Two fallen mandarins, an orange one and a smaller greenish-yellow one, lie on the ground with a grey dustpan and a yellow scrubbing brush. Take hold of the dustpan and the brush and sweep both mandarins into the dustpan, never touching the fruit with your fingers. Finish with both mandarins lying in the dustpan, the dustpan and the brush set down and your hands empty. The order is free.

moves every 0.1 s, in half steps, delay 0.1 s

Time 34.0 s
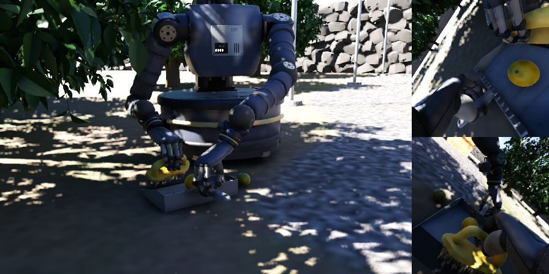C513 R472587523517597481563474427000t514539623i521550625m504550623r487548620l472562609e424550624 L498593488505599487593501538018t514470624i521437625m505439625r487441621l473441609e562520561

R493468513497496499500 L504498498499498498500
R488452520498494496500 L511498495500492500500
R496444522497490495500 L519498488500486500500
R514448522495486496500 L527498482500480500500t501486496
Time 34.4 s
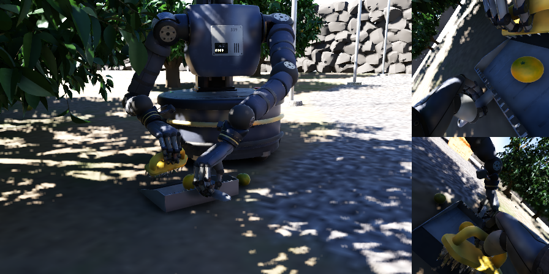C513 R471580526519596479564472429000t514539623i521550625m504549623r487548620l472562609e420547626 L498593488505599487592500540018t514470624i521437625m505439625r487440621l473441609e563520561

R531464520495486494500 L530498480500476500500
R537480515495486494500 L530498480500476500500
R539492510495486496500 L530498480500476500500t503485496i499510497
R537496506495488496500 L530498480500474500500e515490495
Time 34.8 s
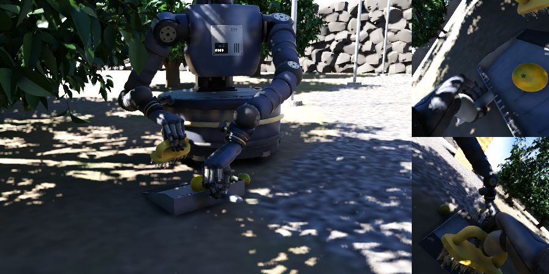C513 R476573530525594478570467436000t514539623i521550625m504549623r487548620l472562609e416545627 L505593484507599489584500554017t513471624i522438625m505438625r487439621l473441609e566519561

R534498505497490495500 L530498480500474500500
R530498505497490495500 L530498480498474501500t505484496i499508497
R525498505495490496500 L530498480498474501500
R522500504495490496500 L530500480500474500500
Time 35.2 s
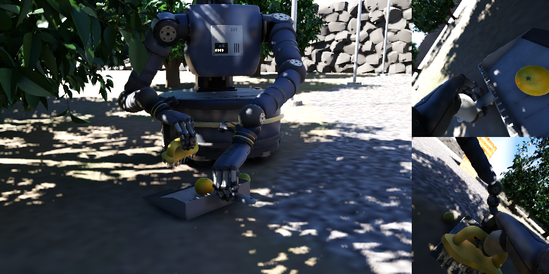C513 R484572531530593478574463443000t514539623i521550625m504549623r487548620l472562609e417546624 L511593480509599490572500569017t512471624i521439625m505438625r487439621l473441609e569518560

R521500505498492496500e506506495 L532500479499474498500
R518500504498492496500e506506495 L535500480499476498500t506483495m499503499
R520498503496492497500 L542500481500476500500
R520498503496492497500 L554500482500474500500
